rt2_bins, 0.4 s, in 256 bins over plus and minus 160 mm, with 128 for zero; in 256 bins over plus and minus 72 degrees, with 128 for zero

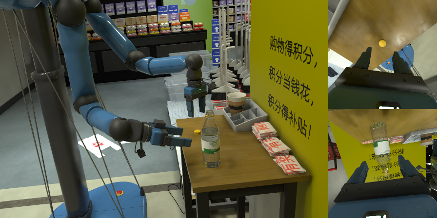R 441 -438 135, 93 18 -31, -19 98 0, 86. L 533 -144 106, 0 0 -100, -81 -58 0, 60. Camera 359 -1382 596, 2 94 -35, 99 -6 -9

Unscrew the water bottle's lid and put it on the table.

1 128 128 128 128 128 128 21 128 128 128 128 128 128 92
